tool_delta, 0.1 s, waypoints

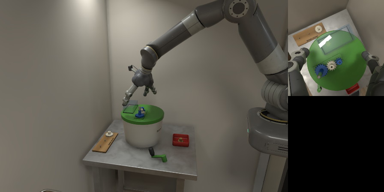R -42 359 1036, -28 90 33, 66 -7 75, 137, tips 0 -82 176, 30 125 157, 0 79 178, -30 125 157. Camera 612, 0 32 95, 100 0 0

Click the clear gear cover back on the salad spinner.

R509504505507505486501t500499500i500500500m500500500r500500500
